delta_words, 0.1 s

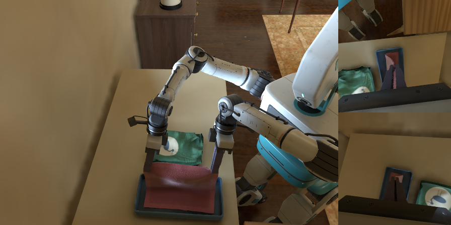R -119 855 552, -25 93 -26, 0 27 96, 3. L 123 843 534, -15 95 -27, -3 -27 -96, 8. Base. Camera 1790, -3 72 70, 100 5 0

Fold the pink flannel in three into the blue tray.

R right 1 down 1 away 1 tipaway 1 close 2 L right 1 down 1 tipaway 0 close 2 B500500500
